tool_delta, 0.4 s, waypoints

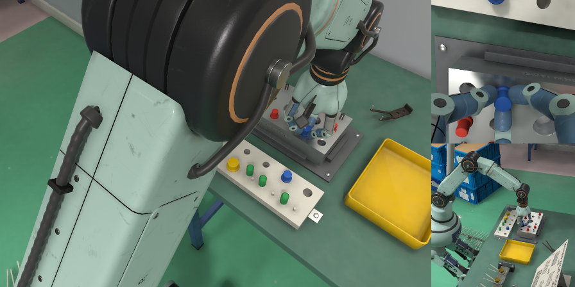R 180 530 406, 0 100 0, -48 0 88, 13, tips 0 -15 146, 13 7 146, -12 7 146. Base. Camera 591, -1 82 57, 100 2 0

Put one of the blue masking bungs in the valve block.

R501499484500500500506t500497500i503501500m498501500
